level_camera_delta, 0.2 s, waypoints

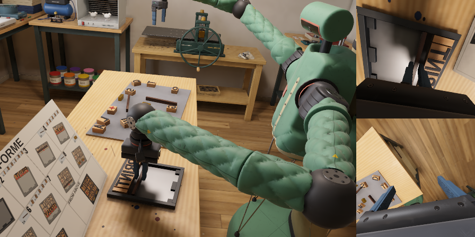R -84 352 1813, 0 100 0, 39 0 92, 110. L -69 624 747, 0 100 0, -99 0 16, 14. Base. Camera 652, 4 48 88, 100 -8 0

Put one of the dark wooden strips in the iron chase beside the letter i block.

R500500500 L501491500499501500500 B500500500
